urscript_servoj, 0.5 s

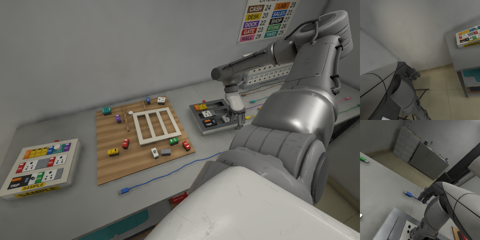R joints -30 102 -8 98 122 -85 -152, 214 -659 78, -3 3 -100, -78 63 4, 75, tips 11 5 134, 26 96 135, 7 96 135, -11 43 71. L joints 35 137 -59 133 103 -20 18, 407 559 310, 0 0 -100, -100 0 0, 104, tips 9 10 133, 25 -112 135, 6 -113 135, -11 -113 131. Torso joints 782. Base. Head -52 46. Camera 103 -67 641, 42 -55 -72, -79 -61 0
servoj([-0.5216, 1.7839, -0.1412, 1.7127, 2.1358, -1.4878, -2.6524]) # right
rq_move(71) # right
set_thumb([0.011, 0.005, 0.134]) # right
set_index([0.026, 0.096, 0.135]) # right
set_middle([0.007, 0.096, 0.135]) # right
set_ring([-0.011, 0.043, 0.071]) # right
servoj([0.6171, 2.3972, -1.0338, 2.3140, 1.7915, -0.3425, 0.3223]) # left
rq_move(0) # left
set_thumb([0.009, 0.010, 0.133]) # left
set_index([0.025, -0.112, 0.135]) # left
set_middle([0.006, -0.113, 0.135]) # left
set_ring([-0.011, -0.113, 0.131]) # left
set_torso([0.782])
set_base([0.000, 0.000, 0.0000])
set_head([-0.9163, 0.8011])

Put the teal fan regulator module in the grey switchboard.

servoj([-0.5091, 1.7913, -0.1036, 1.6313, 2.3424, -1.4575, -2.4231]) # right
rq_move(74) # right
servoj([0.6160, 2.3969, -1.0353, 2.3145, 1.7898, -0.3397, 0.3230]) # left
set_torso([0.783])
set_head([-0.9143, 0.8008])
